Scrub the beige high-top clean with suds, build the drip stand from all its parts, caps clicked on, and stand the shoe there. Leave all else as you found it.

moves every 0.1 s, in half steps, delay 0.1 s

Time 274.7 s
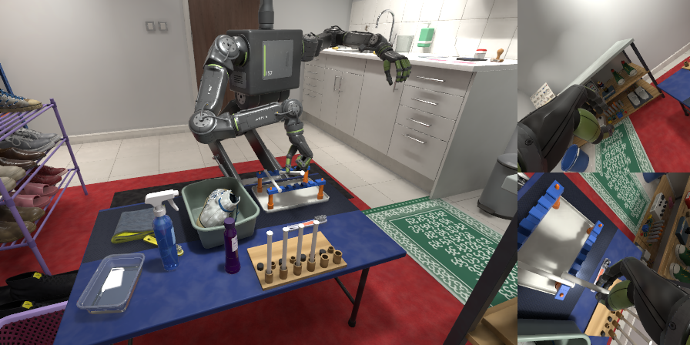C528 R527610467456587480587547512007t514535624i524557626m506557626r490542558l478541552e455569463 L646545546510593463476538589030t515476624i521431626m504430625r487429621l473428610e599507652

R477544595547502516500
R480558577539502514500
R485554561529502511500
R490546541518502507500
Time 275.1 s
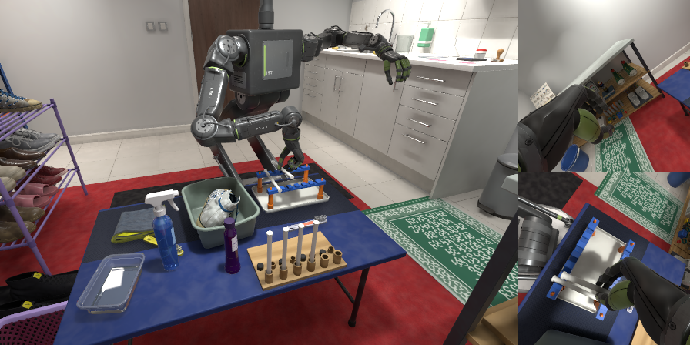C528 R522620485447584505582551526007t514535624i524557626m506557626r490542558l478541552e454574468 L646545546510593463476538589030t515476624i521431626m504430625r487429621l473428610e599507652

R495542522510502502500
R498530510504500500500
R500514504
hold
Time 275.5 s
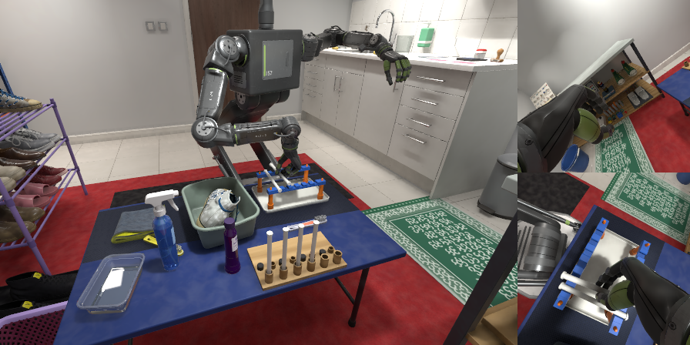C528 R521626488446583510582550528007t514535624i524557626m506557626r490542558l478541552e454576471 L646545546510593463476538589030t515476624i521431626m504430625r487429621l473428610e599507652

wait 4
R500502502
hold
hold
Rt502509498m500496498
hold
R502502502
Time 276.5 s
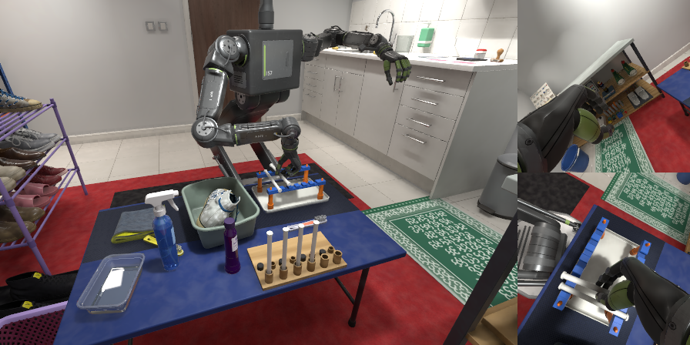C528 R521626488446583510582550528007t514535625i524557626m507557625r490542558l478541552e454576471 L646545546510593463476538589030t515476624i521431626m504430625r487429621l473428610e599507652

R502506500500504500500
R500510500498506500500
R498512502498506500500
R500512502498504500500
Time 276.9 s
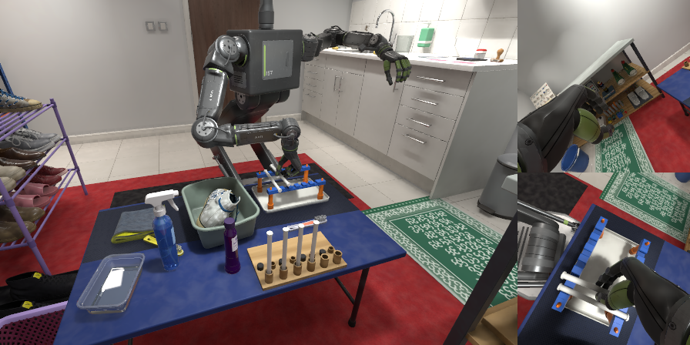C528 R522627488446584511583550525007t514535625i524557626m507557625r490542558l478541552e453576471 L646545546510593463476538589030t515476624i521431626m504430625r487429621l473428610e599507652

R500512502498504500500
R500514502
R500514502
R500512502
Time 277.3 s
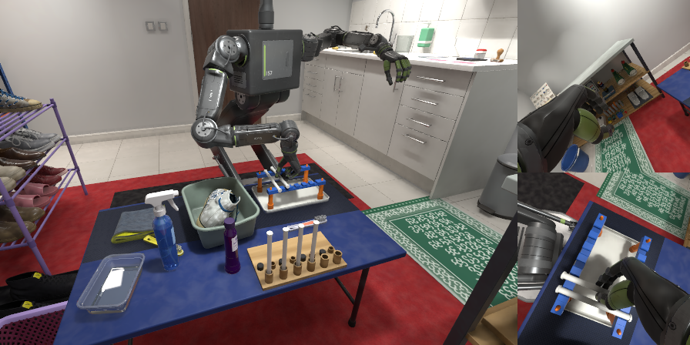C528 R522630488446584511583550523007t514535625i524557626m507557625r490542558l478541552e453577472 L646545546510593463476538589030t515476624i521431626m504430625r487429621l473428610e599507652

R500512502
R500512502
R500512502
hold
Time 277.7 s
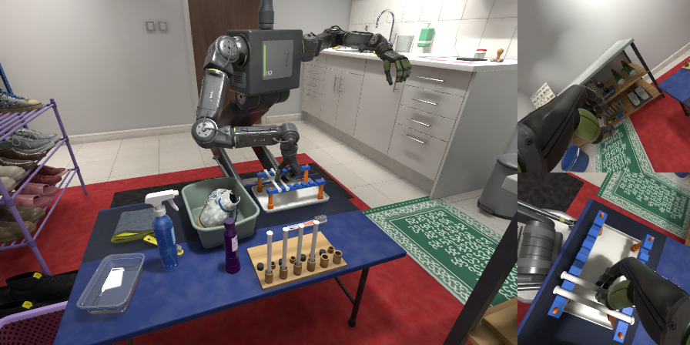C528 R522632488446584511583550523007t514535625i524557626m507557625r490542558l478541552e453577473 L646545546510593463476538589030t515476624i521431626m504430625r487429621l473428610e599507652

R500500502
hold
hold
hold
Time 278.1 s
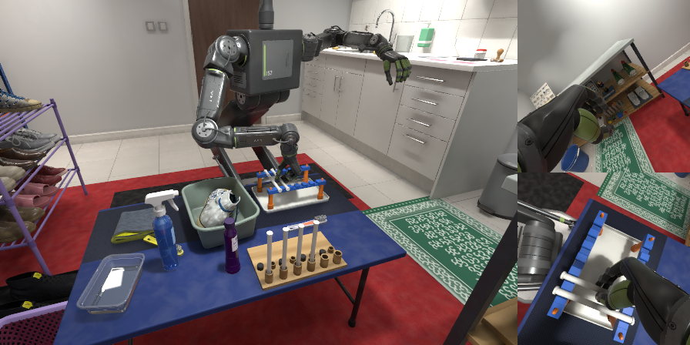C528 R522632488446584511583550523007t514535625i524556626m507557625r490542558l478541552e453577473 L646545546510593463476538589030t515476624i521431626m504430625r487429621l473428610e599507652

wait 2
Rt502507498i499496498m500498499
Rt501502500i500499500m500499500
Rt500499500i500501500m500501500
Rt500497500i500503500m500503500
Rt500495500i500505500m500505500
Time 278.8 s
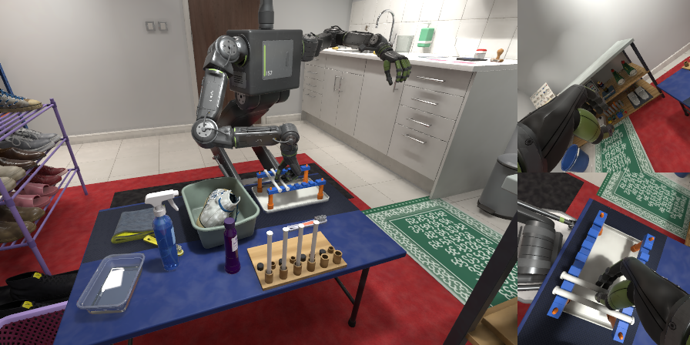C528 R522632488446584511583550523009t514533625i524558626m507558625r490542558l478541552e453577473 L646545546510593463476538589030t515476624i521431626m504430625r487429621l473428610e599507652

Rt500494499i500508499m500507500r500500502l500499502
Rt500497499i499505499m500504500l501497503
Rr500498506l501498504
R500500502t501501500l501499503
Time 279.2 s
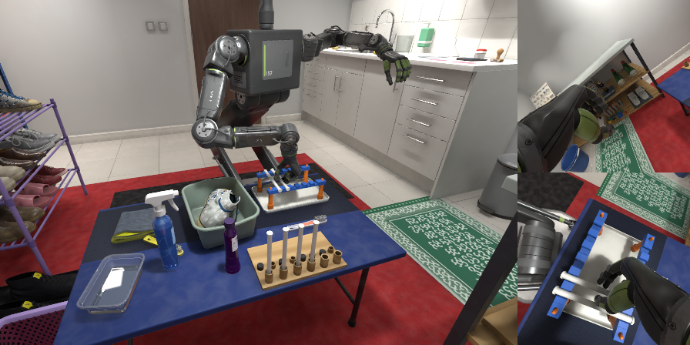C528 R522632488446584511583550523021t514528624i524565625m507564625r490542560l479539555e453577473 L646545546510593463476538589030t515476624i521431626m504430625r487429621l473428610e599507652

R502494500r500499505
R504486500r500500502l500500502
R506480500r500500502
R508474498l500500502
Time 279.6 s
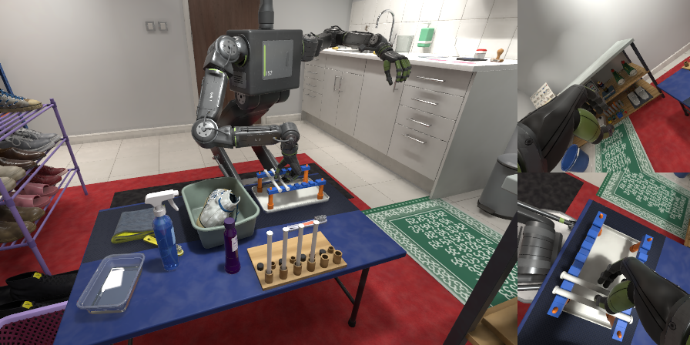C528 R522630488446584511583550523020t515529624i523565625m507564625r490540565l479539558e454577472 L646545546510593463476538589030t515476624i521431626m504430625r487429621l473428610e599507652

R511464485492502498500
R512456467482502497500
R513448445470502493500
R516444427460504492500
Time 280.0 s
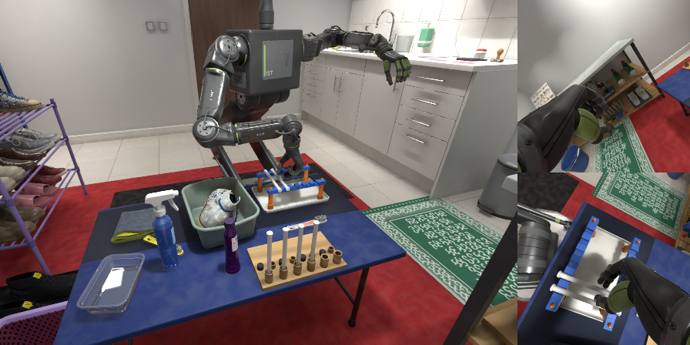C528 R525622482448585504585551517020t515529624i523565625m507564625r490540566l479539559e455574468 L646545546510593463476538589030t515476624i521431626m504430625r487429621l473428610e599507652

R520460417454504492500
R520484409450504492500
R519498407448504493500
R521502407447504491500
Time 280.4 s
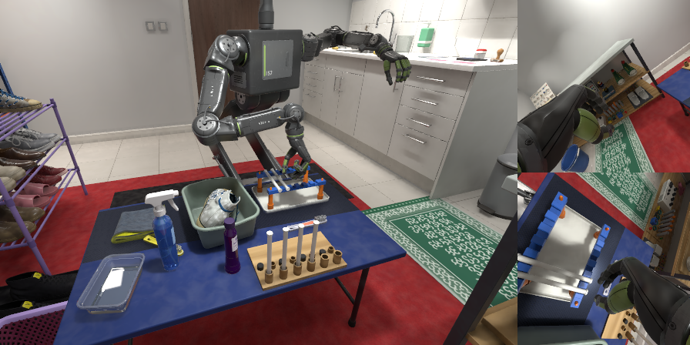C528 R528615465453586479588548500020t515529624i523565625m507564625r490540566l479539559e457570464 L646545546510593463476538589030t515476624i521431626m504430625r487429621l473428610e599507652

R521504407447504491500
R519506405447502491500
R521506405447502491500
R521506405447504491500
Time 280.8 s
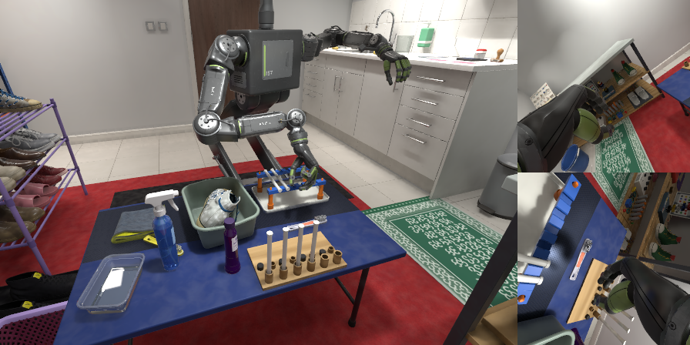C528 R533615439457572446590536478020t515529624i523565625m507564625r490540566l479539559e458569462 L646545546510593463476538589030t515476624i521431626m504430625r487429621l473428610e599507652

R521506405447504491500
R521510405447502491500
R522528409449502490500
R520548413453504490500e543516512
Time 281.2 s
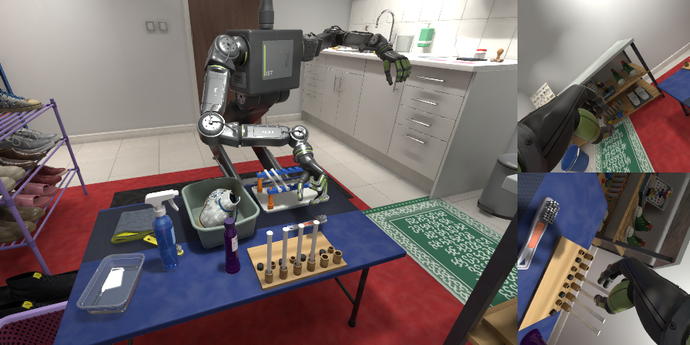C528 R538615420459553426591521465020t515529624i523565625m507564625r490540566l479539559e461570463 L646545546510593463476538589030t515476624i521431626m504430625r487429621l473428610e599507652

R516562425460502492500
R515564435464500494500
R512554455474500495500
R505530480
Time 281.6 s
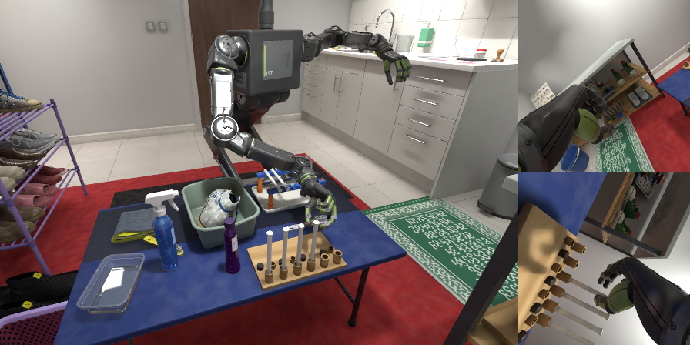C528 R542626401460528413591502459020t515529624i523565625m507564625r490540566l479539559e475575468 L646545546510593463476538589030t515476624i521431626m504430625r487429621l473428610e599507652

hold
hold
hold
hold
